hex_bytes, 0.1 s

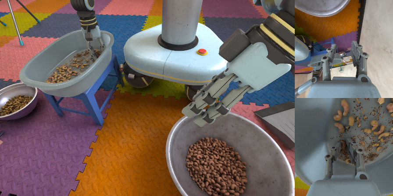R -247 400 631, 1 100 -7, -97 -1 -24, 15. L 87 236 185, -49 87 2, -38 -20 -90, 44. Camera 633, -3 74 67, 100 4 0

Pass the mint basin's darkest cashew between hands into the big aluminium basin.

8038027ED800800800E43800800800800800800944
